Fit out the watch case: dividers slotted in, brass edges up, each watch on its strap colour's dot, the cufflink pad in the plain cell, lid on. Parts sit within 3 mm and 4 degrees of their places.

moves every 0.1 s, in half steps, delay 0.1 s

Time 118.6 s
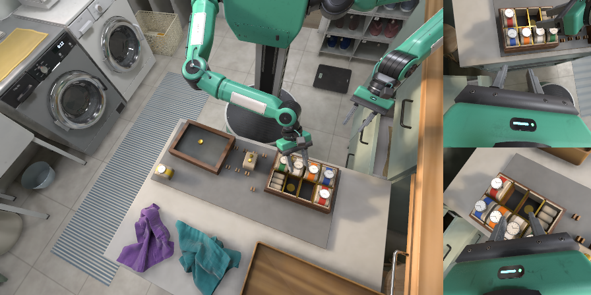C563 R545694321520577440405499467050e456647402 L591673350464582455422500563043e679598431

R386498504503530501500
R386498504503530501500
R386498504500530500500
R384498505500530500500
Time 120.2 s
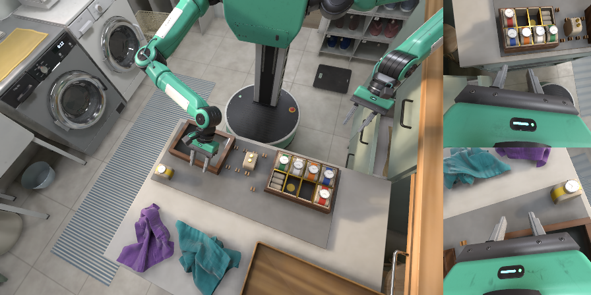C563 R449694323468578447414499550050e407647423 L592673350464582455422500563043e679598431

R385500508500530500500e471490522
R387500510500530500500
R396502509500528500500
R406502508500524500500
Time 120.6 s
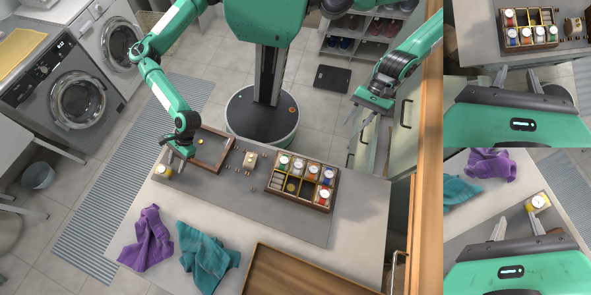C563 R426695325458579455426499567050e400646428 L592673350464582455422500563043e679598432

R422506507501520502500
R441508507501516502500
R464508506500510500500
R480508504
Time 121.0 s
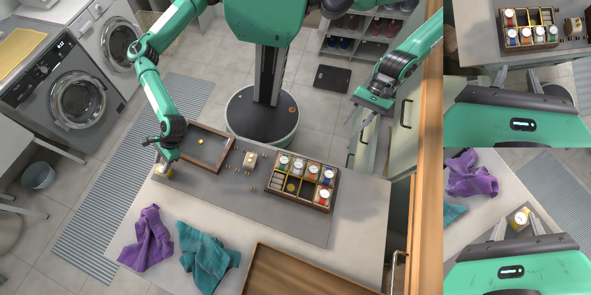C563 R411696326452579461436499577050e398646431 L592673350464582455422500563043e679598432

R492504503
hold
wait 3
R499506503498502501500
R499514503
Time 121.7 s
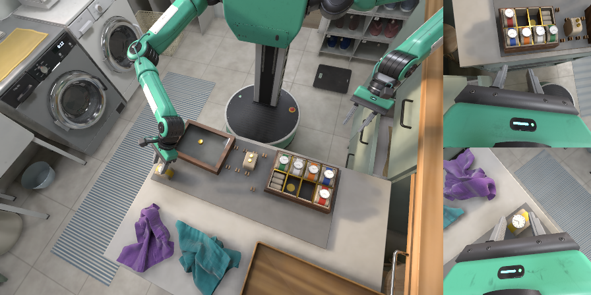C563 R410697326452579462436499577050e397646432 L592673350464582455422500563043e679598432

R499524503
R499524503
R499520503
R499514503
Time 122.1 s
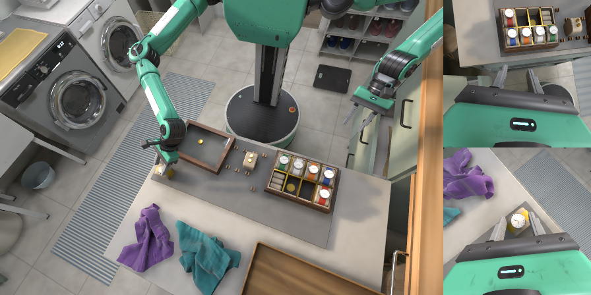C563 R410702326451578462437499578050e398648432 L592673350464582455422500563043e679598432

hold
hold
hold
R499498503500500500478
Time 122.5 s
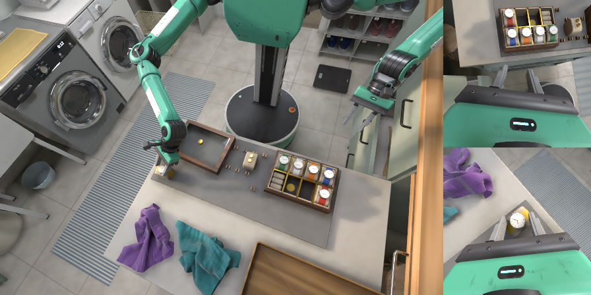C563 R410704326451578461437499578050e398649432 L592673350464582455422500563043e679598432

hold
hold
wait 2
R501498502500500500493
R501498502500500500504
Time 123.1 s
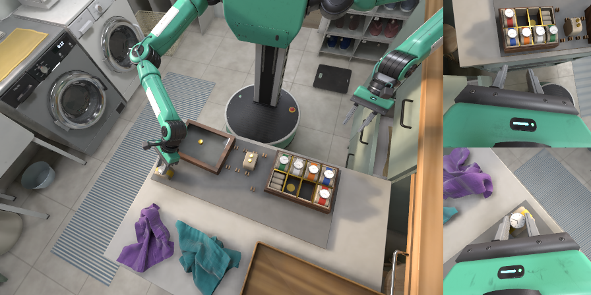C563 R410704326451578461437499578034e398649432 L592673350464582455422500563043e679598432

hold
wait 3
R499490503
R501478502
R504456501
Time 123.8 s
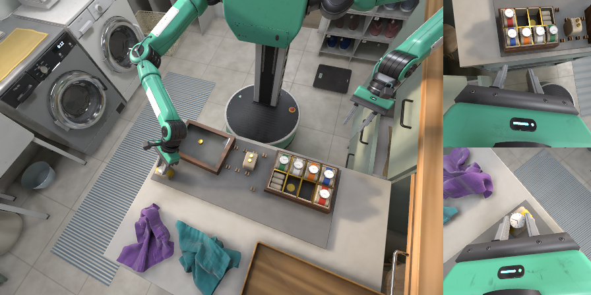C563 R410703326451578462437499578034e398649431 L592673350464582455422500563043e679598432

R516442499500494500500
R546436493500484500500
R577442490500474500500
R598456485500466500500
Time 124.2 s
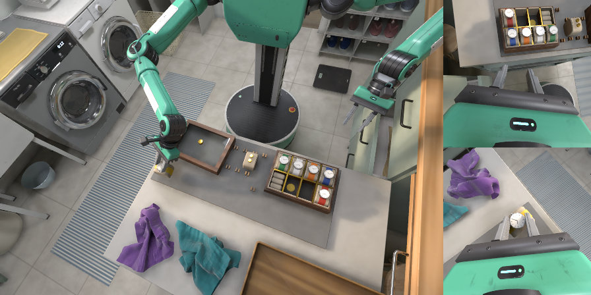C563 R414693325453578459433499575034e398645431 L592673350464582455422500563043e679598432

R608474483500464500500e522488476
R613490484499462498500e527494472
R613496484499462498500e529498474
R613498484500460500500
